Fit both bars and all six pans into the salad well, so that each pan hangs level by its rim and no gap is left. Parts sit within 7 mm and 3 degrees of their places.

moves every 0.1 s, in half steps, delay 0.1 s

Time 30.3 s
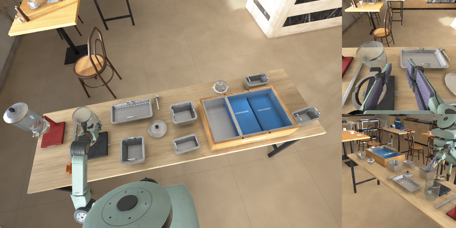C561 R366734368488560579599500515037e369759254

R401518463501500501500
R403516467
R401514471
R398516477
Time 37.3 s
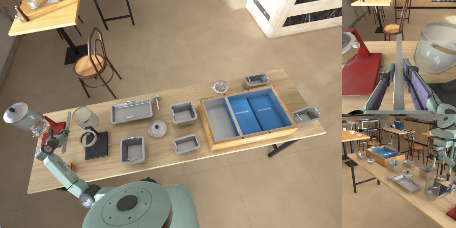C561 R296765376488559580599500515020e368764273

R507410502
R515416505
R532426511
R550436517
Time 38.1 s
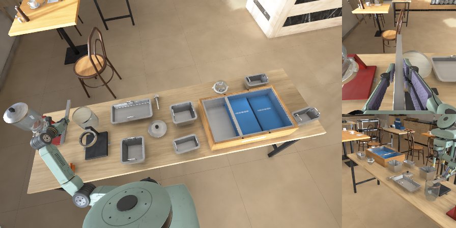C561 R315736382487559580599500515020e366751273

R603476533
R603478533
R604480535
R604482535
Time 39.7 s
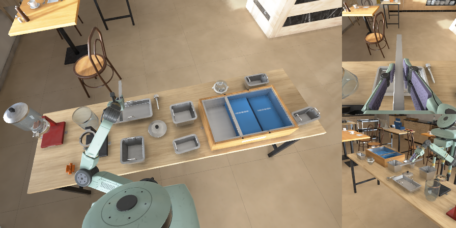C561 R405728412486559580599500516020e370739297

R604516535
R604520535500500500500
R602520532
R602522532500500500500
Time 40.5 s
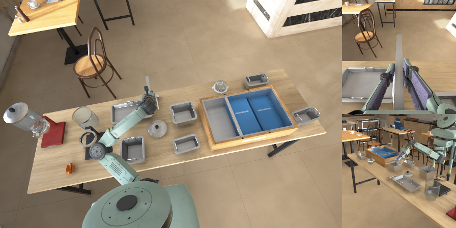C561 R450738428486559579598500517020e387731328

R591532529
R581536524
R564534520501500499500
R547530514
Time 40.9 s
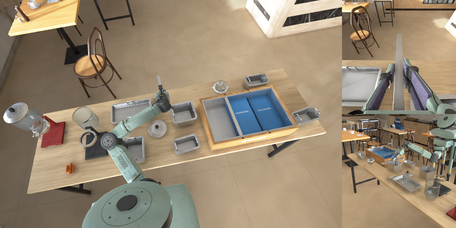C561 R469745434485560579598500518020e400730341

R526524508500500500500
R514518504
R504508502
hold
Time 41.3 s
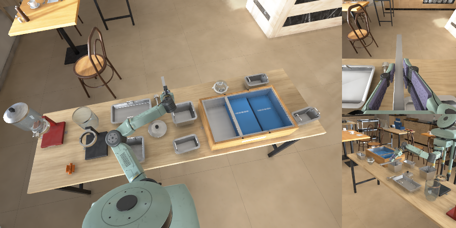C561 R474750436485559579598500518020e405732345

hold
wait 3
B499497500
B497494500
R501500499 B496490500
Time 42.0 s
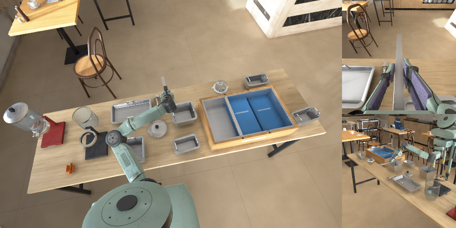C561 R475750435485559579598500518020e405733345

B495487500
B493484500
B491481500
B490478500
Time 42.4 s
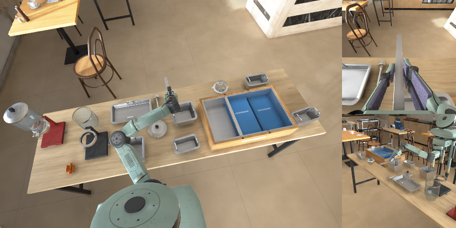C561 R481750434485560579598500518020e411733344

B490476500
B489473500
B487470500
B485467500
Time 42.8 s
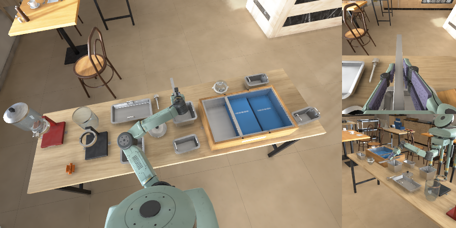C561 R492750431485559579598500518020e422733341

B485465501
B484463501
B484462500
B482459500
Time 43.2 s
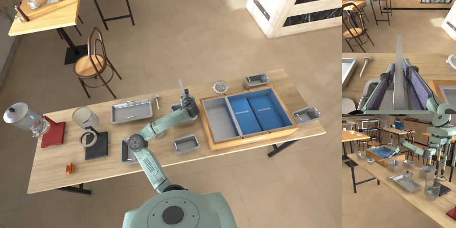C561 R508750428485560579598500518020e437733338

B482458500
B481456500
B481456500
B481456500
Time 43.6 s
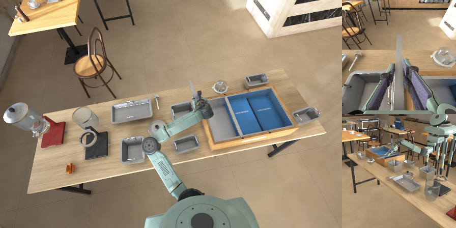C561 R528750423485559579598500518020e457733333

B481455500
B480454500
B480455500
B480455500
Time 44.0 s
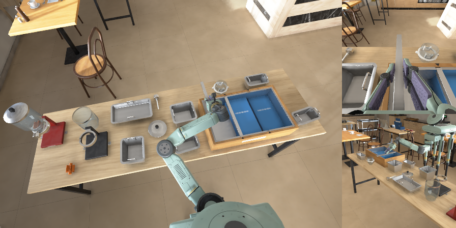C561 R549750418485559579598500518020e477733329

B481455501
B481455501
B481457500
B481458500
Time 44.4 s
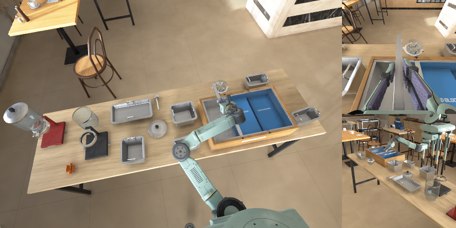C561 R569750414485559579598500518020e498733324

B482459500
B483461500
B484462500
B485465500
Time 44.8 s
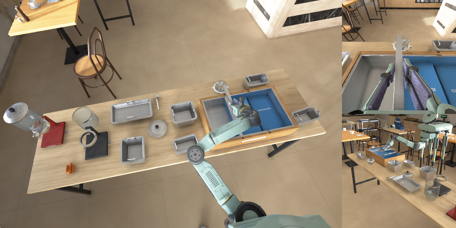C561 R588750409485559579598500518020e517733319

B486466500
B487469500
B487471500
B488474500
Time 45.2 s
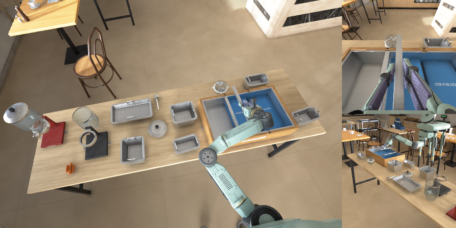C561 R603750406485559579598500518020e532733316

B490477500
B492480500
B493483500
B494486500
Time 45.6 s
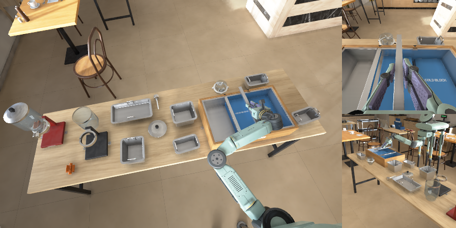C561 R613750404485559579598500518020e543733313

B495488500
B496492500
B498495500
hold
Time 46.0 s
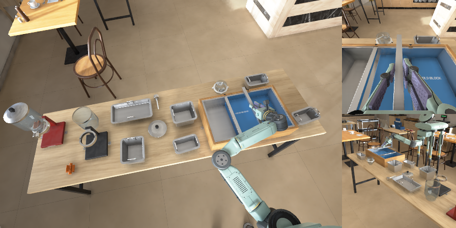C561 R618750403485559579598500518020e549733312

hold
hold
hold
hold
hold
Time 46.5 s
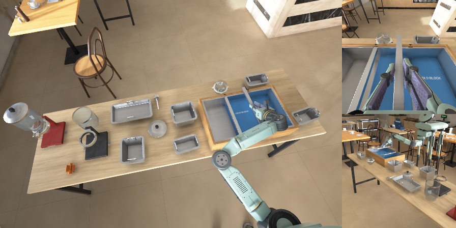C561 R618750403485559579598500518020e549733312

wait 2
R508504500
R518508502
R534516504
R545522505
R548528505
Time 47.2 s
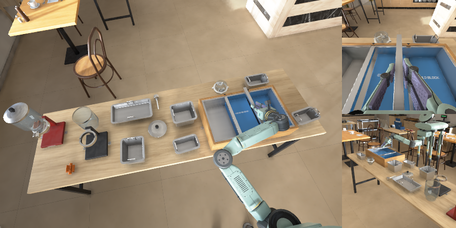C561 R622752403485560579598500518020e552733314

R541530503
R531530502
R520530501
R510526502
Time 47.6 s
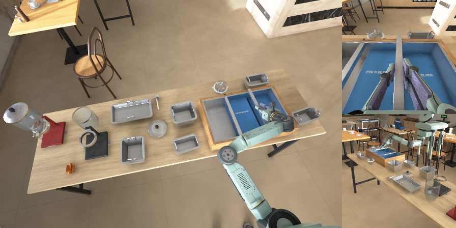C561 R631759404485559579598500519020e559736318

R506522500
R503516500
R501510499
R500508500
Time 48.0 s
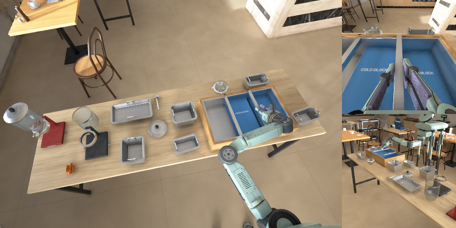C561 R632764404485559579598500519020e560738319

R500508500
R500508500
R499506499
R499506499
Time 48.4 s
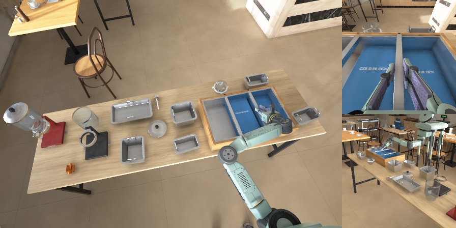C561 R632766404485559579598500518020e560739319

R500506500
R500506500
hold
hold
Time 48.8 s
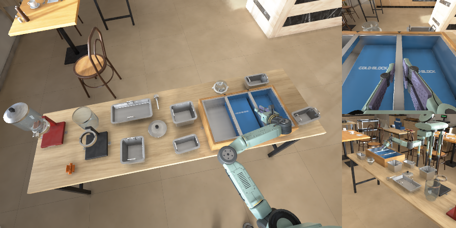C561 R632767404485559579598500518020e559740319

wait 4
R500500500500500500517
R500498500
R500496500
R500494500
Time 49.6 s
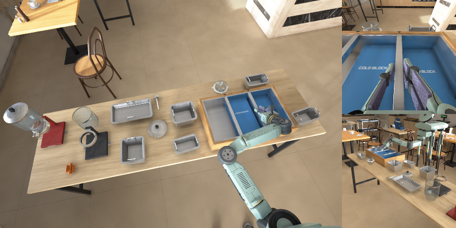C561 R632767404485559579598500518025e559740319

R500490500
R499482499
R489468497500498500500
R474456492500494500500
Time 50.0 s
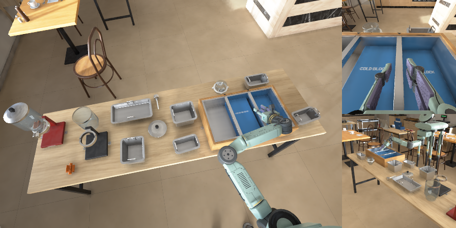C561 R632765404485559579598500518037e559739319

R451450482500488500500
R428450474501484501500
R404458466501480501500
R385466459500476500500
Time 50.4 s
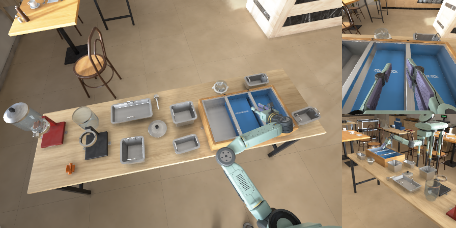C561 R622754401479559578597500526037e554734316

R373474456500474500500
R369478454501472501500
R368482455501472501500e437464430
R368482455500472500500e437458422
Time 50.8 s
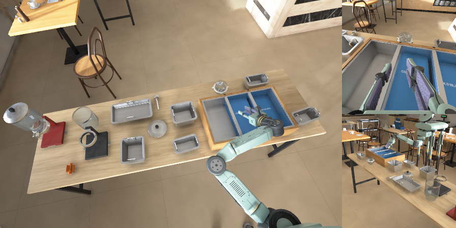C561 R596748391465558574590500543037e540731304

R363482456500470500500e446472425
R366484459501472501500e452490430
R365488458500472503500
R369488457499472501500e463472423
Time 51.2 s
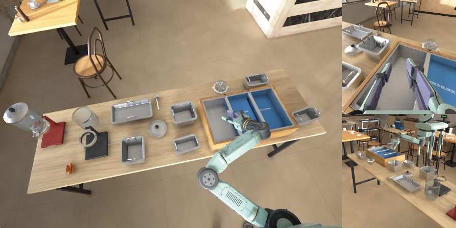C561 R567744382451557566580500560037e527726287

R372490454500472500500e467468419
R368490450501472501500e469486421
R371496447501472501500e472502428
R372498446501472501500
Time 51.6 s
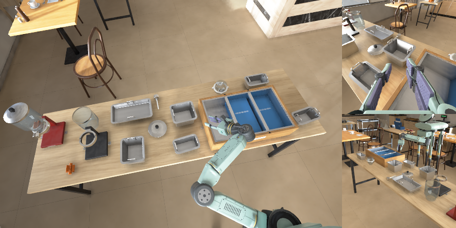C561 R539742371438557555566500575037e519722270

R374500444500472503500
R374500447500472503500
R372502448500472500500
R372504448500472500500
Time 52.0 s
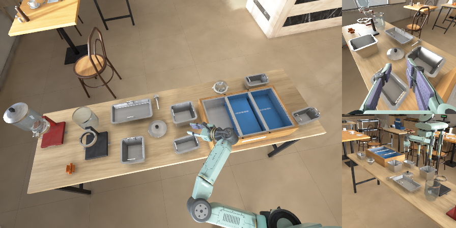C561 R512742359427555541549500587037e515723255

R368506447500472503500
R374508450500474503500
R369512451500472503500
R369512451501472501500
